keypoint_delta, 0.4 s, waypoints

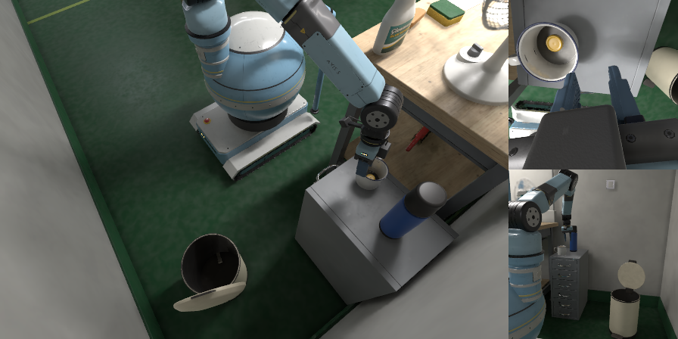R 281 727 410, 7 99 -14, -58 -8 -81, 36. Camera 1494, -6 87 49, 100 7 0

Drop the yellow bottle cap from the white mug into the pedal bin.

R564526513468499542498508526
